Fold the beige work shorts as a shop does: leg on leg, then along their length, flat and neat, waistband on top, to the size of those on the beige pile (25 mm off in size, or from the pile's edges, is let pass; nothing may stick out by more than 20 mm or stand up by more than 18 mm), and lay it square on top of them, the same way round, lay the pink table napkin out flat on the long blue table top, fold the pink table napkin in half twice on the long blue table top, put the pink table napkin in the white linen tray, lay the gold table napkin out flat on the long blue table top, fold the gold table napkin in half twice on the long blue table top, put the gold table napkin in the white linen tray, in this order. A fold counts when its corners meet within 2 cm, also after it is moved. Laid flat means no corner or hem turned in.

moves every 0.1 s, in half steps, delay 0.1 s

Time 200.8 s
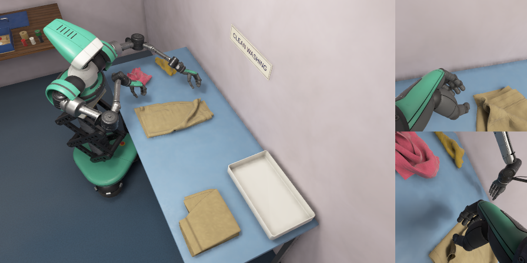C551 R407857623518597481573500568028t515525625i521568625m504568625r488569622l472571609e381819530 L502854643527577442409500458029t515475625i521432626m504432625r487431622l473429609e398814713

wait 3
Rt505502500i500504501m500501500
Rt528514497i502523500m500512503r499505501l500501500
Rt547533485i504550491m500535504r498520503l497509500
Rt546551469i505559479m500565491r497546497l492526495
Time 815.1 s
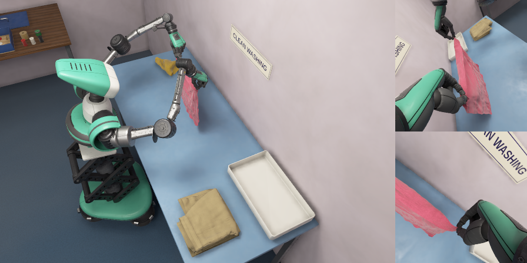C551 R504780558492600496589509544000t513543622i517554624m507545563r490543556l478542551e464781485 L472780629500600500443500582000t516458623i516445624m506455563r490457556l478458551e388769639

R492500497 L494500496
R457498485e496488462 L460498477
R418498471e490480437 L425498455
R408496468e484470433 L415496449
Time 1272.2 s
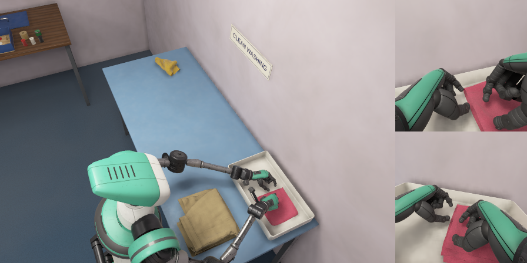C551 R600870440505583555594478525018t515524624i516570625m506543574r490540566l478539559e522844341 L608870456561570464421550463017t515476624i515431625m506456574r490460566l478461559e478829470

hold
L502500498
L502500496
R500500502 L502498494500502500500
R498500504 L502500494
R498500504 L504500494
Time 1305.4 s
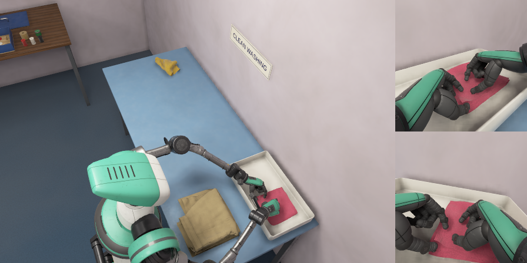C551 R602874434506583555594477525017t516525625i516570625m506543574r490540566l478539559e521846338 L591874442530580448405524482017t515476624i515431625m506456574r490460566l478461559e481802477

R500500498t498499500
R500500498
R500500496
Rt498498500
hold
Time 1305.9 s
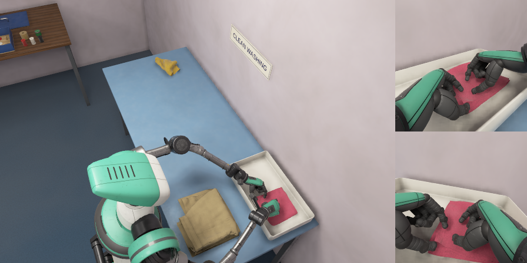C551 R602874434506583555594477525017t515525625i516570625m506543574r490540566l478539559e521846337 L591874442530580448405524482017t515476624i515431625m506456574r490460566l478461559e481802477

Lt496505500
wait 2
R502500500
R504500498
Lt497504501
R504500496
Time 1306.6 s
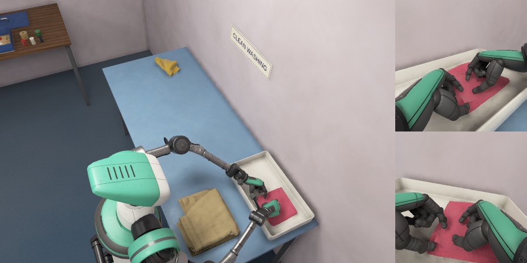C551 R602873433506583555594477525018t515524625i516570625m506543574r490540566l478539559e521845337 L591874442530580448405524482018t515476624i515431625m506456574r490460566l478461559e481802477

Rt499500499
R504500498
R502500498
R502500498t499500500 Lt497504500
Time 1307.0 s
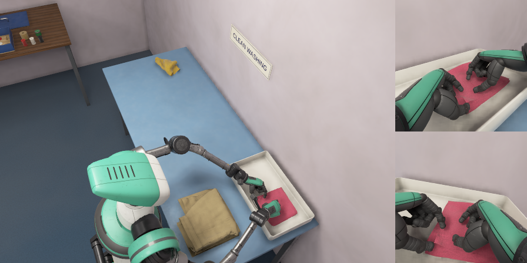C551 R603873433506583555594477525018t515524624i516570625m506543574r490540566l478539559e521845336 L591874442530580448405524482017t515476625i515431625m506456574r490460566l478461559e481802477

R502500498
R504500498t500500501
hold
hold
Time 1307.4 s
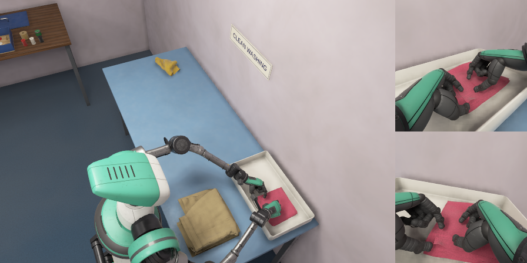C551 R603873432506583555594477525018t515524624i516570625m506543574r490540566l478539559e521845336 L591874442530580448405524482017t515476624i515431625m506456574r490460566l478461559e481802477

Rt500501500
hold
hold
hold
R500502500
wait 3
L500500500t498503501
hold
L498496502
L498494504
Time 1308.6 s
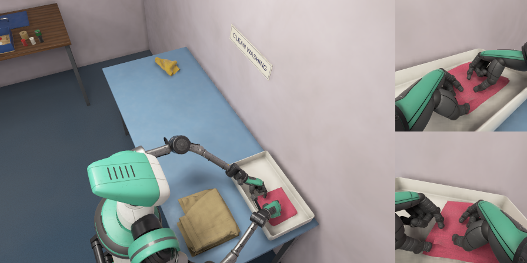C551 R603874432506583555594477525017t515524624i516570625m506543574r490540566l478539559e521845336 L591874442530580448405524482018t514477625i515431625m506456574r490460566l478461559e481802477

L498490504t498502500
L498488504t500499499
L498486504502498500500t502498499
L498490506t502497500
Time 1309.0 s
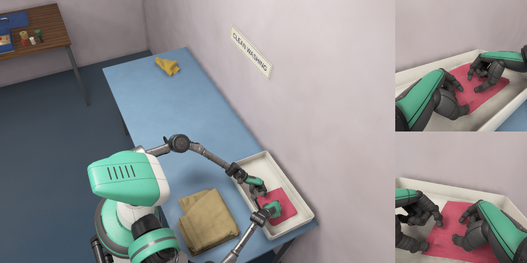C551 R603874432506583555594477525017t515525624i516570625m506543574r490540566l478539559e521845336 L591872443530580448405524482019t513478625i515431625m506456574r490460566l478461559e480800478

L498494504500498496500
L501496508500496494500t501499500
L501496512502494494500
L503494512502496494500
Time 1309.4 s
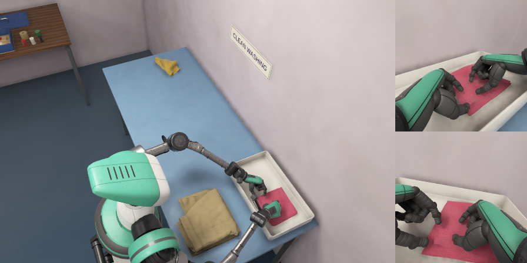C551 R603874432506583555594477525017t515525624i516570625m506543574r490540566l478539559e521845336 L590870444532580449405526481017t515476625i515431625m506456574r490460566l478461559e478802482

L505496512500496496500
Rt498500499 L505496512500496496500
L505498512500496496500
L505498510500498496500
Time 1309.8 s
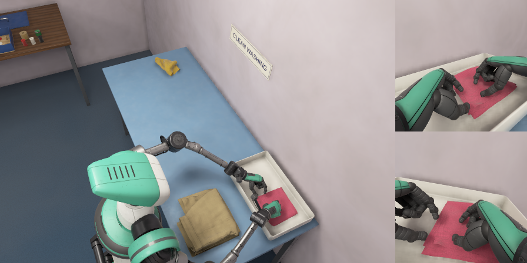C551 R603874432506583555594477525017t515525624i516570625m506543574r490540566l478539559e521845336 L591869446536579451407529478017t515476624i515431625m506456574r490460566l478461559e476806485

Rt499499500 L507498510502498496500
L507498510502496496500
Rt499499501 L505498510500496496500
L505498510500498496500
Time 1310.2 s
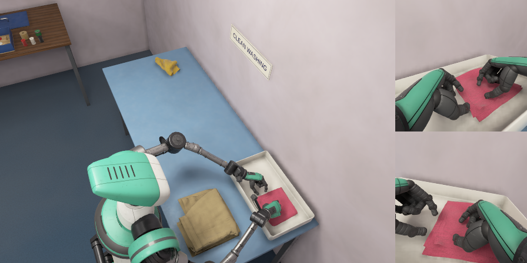C551 R603874432506583555594477525017t515525624i516570625m506543574r490540566l478539559e521845336 L593869449540578453408532476017t515476624i515431625m506456574r490460566l478461559e475810486

L507498510500498496500
L508498507500496496500
Rt500498500 L508498507500496496500
L507500508502496496500
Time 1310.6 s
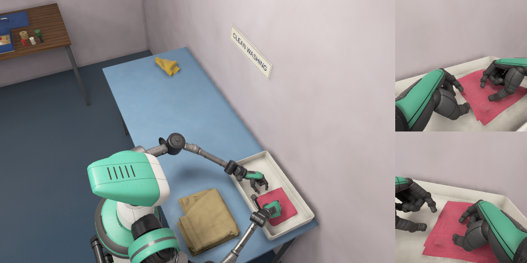C551 R603874432506583555594477525017t515525624i516570625m506543574r490540566l478539559e521845336 L594869451543577453410535474017t515476624i515431625m506456574r490460566l478461559e474813486

L508500505502496496500
L508500505502496494500
L508500505502496494500
L508502505502494494500
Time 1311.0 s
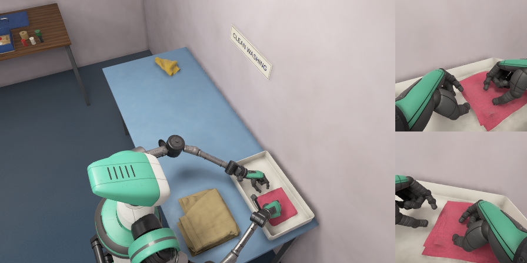C551 R603874432506583555594477525017t515524624i516570625m506543574r490540566l478539559e521845336 L596868452547576455412538472017t515476624i515431625m506456574r490460566l478461559e474817485

Rt499498501 L510498503502494494500
L510502503502494494500
L510500503502494494500
L510502503502494494500
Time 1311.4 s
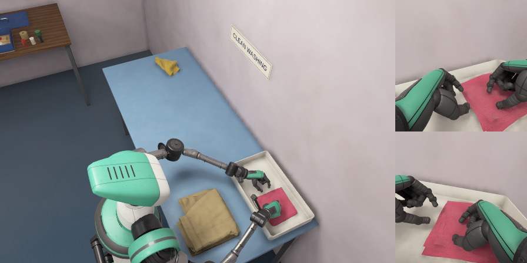C551 R603874432506583555594477525017t515525624i516570625m506543574r490540566l478539559e521845336 L598868453551575458414541469017t515476624i515431625m506456574r490460566l478461559e473823483

Rt499498500 L510502503501494492500
L510504501501494492500
L510504501502494494500
L510504501502494494500
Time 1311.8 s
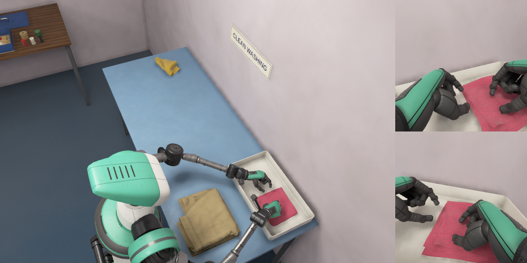C551 R603874432506583555594477525017t515525625i516570625m506543574r490540566l478539559e521845336 L601869454557572461418546466017t515476624i515431625m506456574r490460566l478461559e472829480

L508504499502496494500
L504504500
L504500500500498498500
hold
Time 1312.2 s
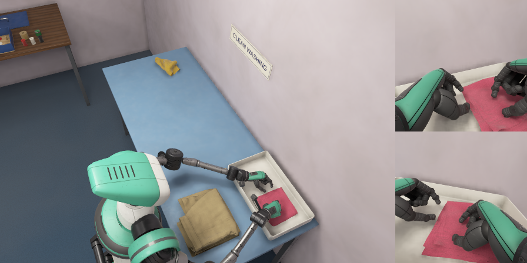C551 R603874432506583555594477525017t515525625i516570625m506543574r490540566l478539559e521845336 L603869454561570464421550464017t515476624i515431625m506456574r490460566l478461559e472833476

L500500500
hold
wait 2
L502500500
Rt498497500 L504500498
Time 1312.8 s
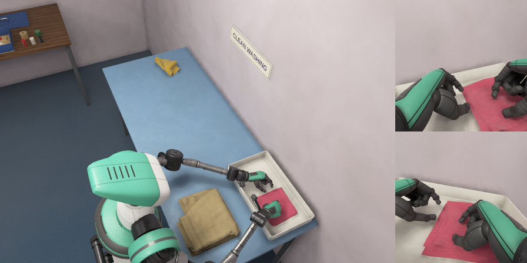C551 R603874432506583555594477525017t515525625i516570625m506543574r490540566l478539559e521845336 L603870454561570464422550463017t515476624i515431625m506456574r490460566l478461559e472834476

L506498496
L506498496
L506500498
R500500500 L506502498
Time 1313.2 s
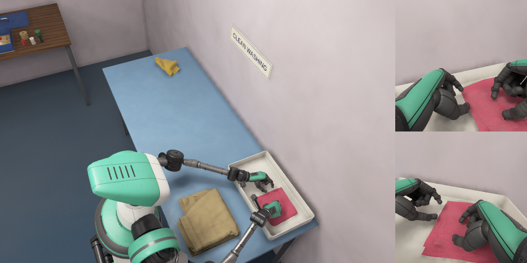C551 R603874432506583555594477525018t515524624i516570625m506543574r490540566l478539559e521845336 L604869453561570464422550463017t515476624i515431625m506456574r490460566l478461559e473833474

L506502496
Rt499498500 L504504496
L504504498
L502506500
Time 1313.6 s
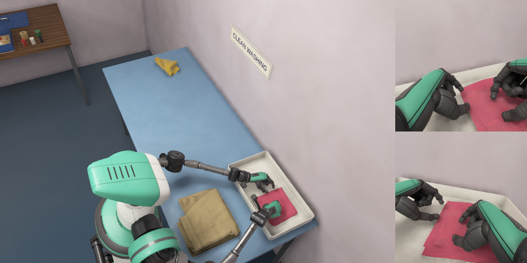C551 R603874432506583555594477525018t515524624i516570625m506543574r490540566l478539559e521845336 L605870453562570464422550463017t515476624i515431625m506456574r490460566l478461559e474833472

L502504500
L500504498
L500502498
Rt499499500 L500502500
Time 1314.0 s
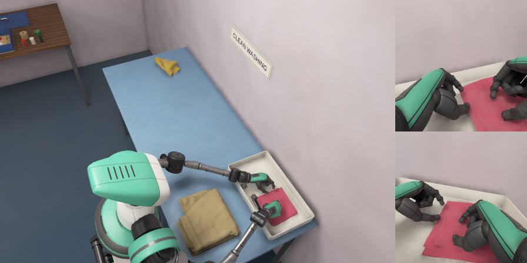C551 R603874432506583555594477525018t515524624i516570625m506543574r490540566l478539559e521845336 L606871453561570464422550463017t515476624i515431625m506456574r490460566l478461559e475833471

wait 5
L500498500
hold
Rt499499501
hold
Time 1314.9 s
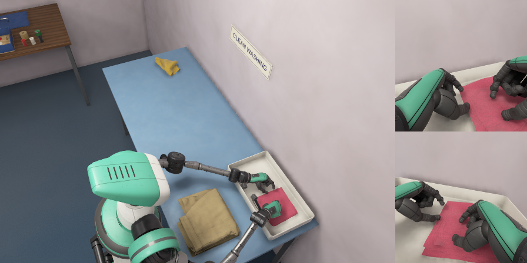C551 R603874432506583555594477525018t515524624i516570625m506543574r490540566l478539559e521845336 L606871453562570464422550463017t515476624i515431625m506456574r490460566l478461559e475833471

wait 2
L500502498
Rt499499500 L500504498
L500504500
L500504500
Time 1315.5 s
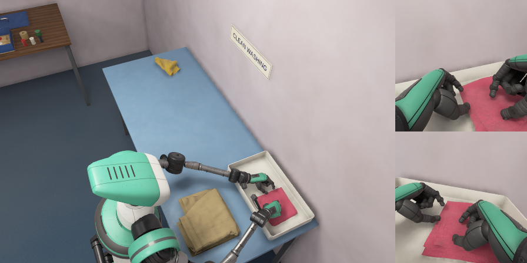C551 R603873432506583555594477525018t515524625i516570625m506543574r490540566l478539559e521845336 L606872452562570464422550463016t515475624i515431625m506456574r490460566l478461559e475834471

L500506500
L500506500t499501500
Rt499499499
L502504500
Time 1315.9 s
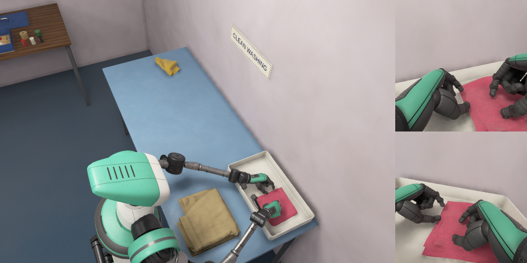C551 R603873432506583555594477525017t515524625i516570625m506543574r490540566l478539559e521845336 L606872452562570464422550463015t516474624i515431625m506456574r490460566l478461559e475834470

L502506502t498504501
Lt497504501
Lt497505501
hold
Lt496506501
Rt500499501
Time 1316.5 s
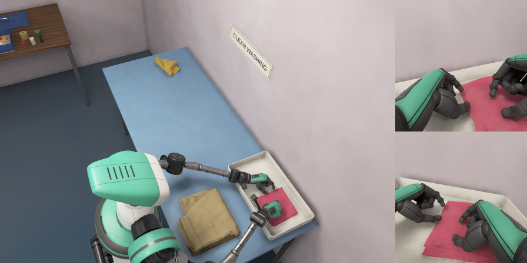C551 R603874432506583555594477525018t515524624i516570625m506543574r490540566l478539559e521845336 L606872452562570464422550463015t516473624i515431625m506456574r490460566l478461559e475834470

Lt496507501
hold
R500498500 L500506502t495507500
R500494502 Lt495508500
R502492502
R502490502t500501500 Lt495508501
R500490504498500502500 Lt495508501
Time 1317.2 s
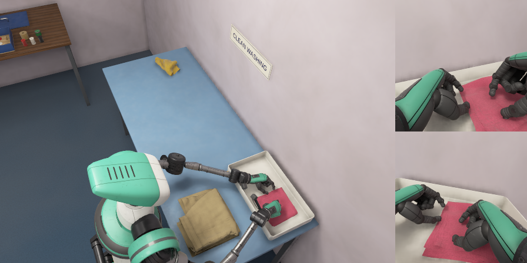C551 R603873432506583555594477525018t515523625i516570625m506543574r490540566l478539559e521845336 L606872452562570464422550463015t516474624i515431625m506456574r490460566l478461559e476834470

R499492508
R495496510 Lt495509501
R495500510
R497500510
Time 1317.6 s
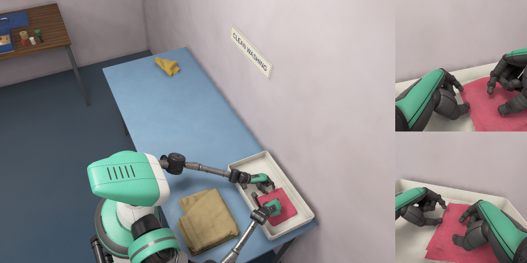C551 R603871433505584554594478525018t515524625i516570625m506543574r490540566l478539559e522844337 L606872452562570464422550463016t515474624i515431625m506456574r490460566l478461559e476834470

R497500510
R495500512 Lt495509501
R495500512 L498506502
R495500512 Lt494510501
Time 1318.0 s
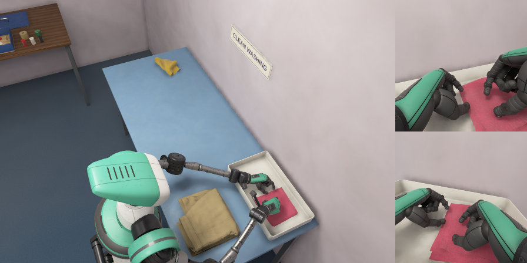C551 R602871436505584554594478525018t515524625i516570625m506543574r490540566l478539559e522845339 L606872452562570464422550463016t515475624i515431625m506456574r490460566l478461559e476834470

R497498510
R497498510
R497500510
R497504510
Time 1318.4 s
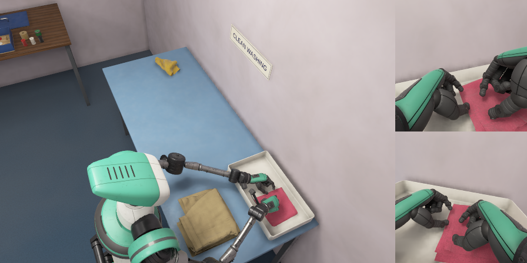C551 R601871438505584554594478525018t515524625i516570625m506543574r490540566l478539559e521845340 L606872452562570464422550463017t515475624i515431625m506456574r490460566l478461559e475834470

R497506508 L500506502
R498508506 Lt495510501
R500508502
R500508500 Lt496509501
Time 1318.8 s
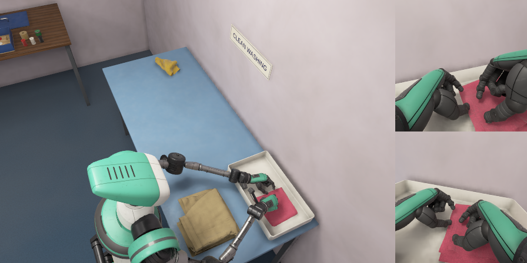C551 R600872440505584554594478525018t515524625i516570625m506543574r490540566l478539559e521845342 L606872452562570464422550463017t514476624i515431625m506456574r490460566l478461559e475833470

hold
hold
L498506504
Lt497509500
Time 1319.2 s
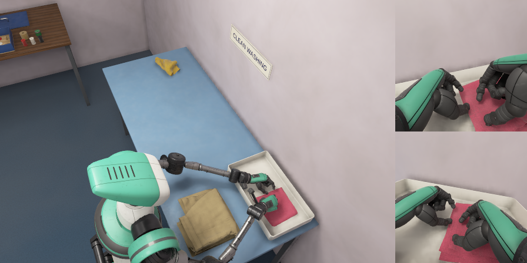C551 R600873440505584554594478525018t515524625i516570625m506543574r490540566l478539559e521846342 L606872452562570464422550463017t514476625i515431625m506456574r490460566l478461559e475833470

hold
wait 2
R502502500 Lt497507501
hold
R502500502 Lt497506501
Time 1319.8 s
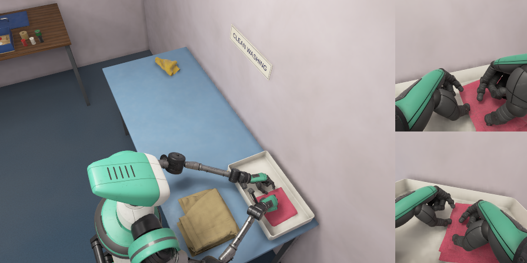C551 R600873440505584554594478525018t515524625i516570625m506543574r490540566l478539559e521846342 L606872452562570464422550463018t515477624i515431625m506456574r490460566l478461559e475833470

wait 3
Lt497506500
R500502500
Lt497505500
R500502500
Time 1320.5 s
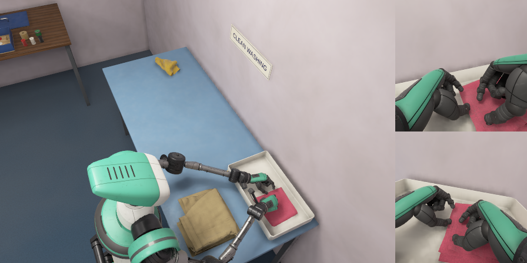C551 R600873440505584554594478525018t515524625i516570625m506543574r490540566l478539559e521846342 L606872452562570464422550463018t515477624i515431625m506456574r490460566l478461559e475833470

R500502500
hold
R500504500
hold
Lt497504500
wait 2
Rt500499499 Lt496504501
R500500500
R498500498t500498500 L500506502
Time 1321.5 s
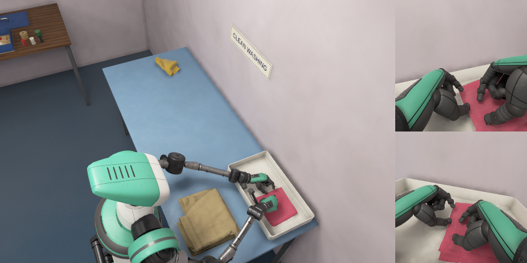C551 R600874440505584554594478525017t515525624i516570625m506543574r490540566l478539559e521846342 L606872452562570464422550463017t515476624i515431625m506456574r490460566l478461559e475833470

R496500498 L500506502500500500500
hold
R498502500
R498502498t499500500 Lt497504500
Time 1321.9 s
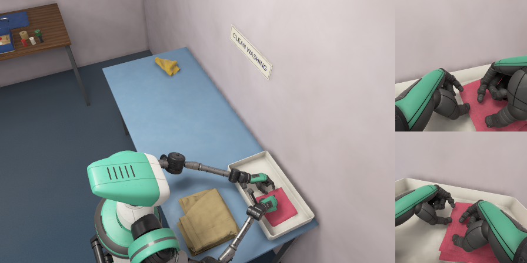C551 R599874440505584554594478525018t515524624i516570625m506543574r490540566l478539559e520846341 L606872452562570463422550463017t515476625i515431625m506456574r490460566l478461559e475833470

R496502498
R496502498
hold
R498500500t499498501
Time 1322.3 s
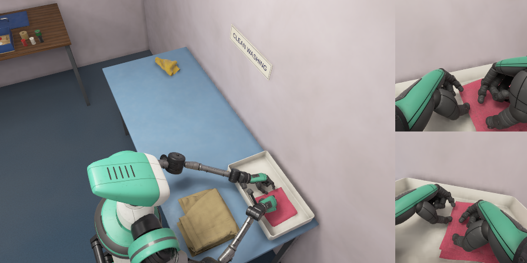C551 R599874439505584554594478525016t515525624i516570625m506543574r490540566l478539559e520847341 L606872452562570463422550463017t515476624i515431625m506456574r490460566l478461559e475833470

R496500498
hold
R498502498t499498500
R496502500t499497500
